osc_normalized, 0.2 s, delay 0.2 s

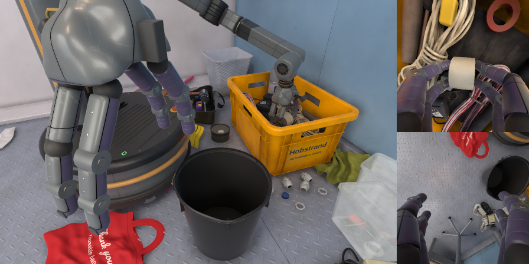R 533 -429 567, 0 0 -100, 0 100 0, 151, tips 22 -87 176, 22 87 176, -22 87 176, -22 -87 176. L 614 405 179, 7 16 -99, -39 -90 -17, 42, tips 22 31 175, 22 -30 175, -22 -30 175, -22 31 175. Camera 708 -593 751, -40 73 -56, 89 45 -5

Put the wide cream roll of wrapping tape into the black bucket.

[0.000, 0.000, 0.000, 0.000, 0.000, 0.000, -1.00, 0.000, 0.000, 0.000, 0.000, 0.000, 0.000, 0.000, 0.000, 0.000, 0.000, 0.000, 0.000, 0.000, 0.000, 0.147, 0.000, 0.000, 0.000, 0.64, 0.000, 0.000, 0.000, 0.000, 0.000, 0.000, 0.000, 0.000, 0.000, 0.000, 0.000, 0.000]
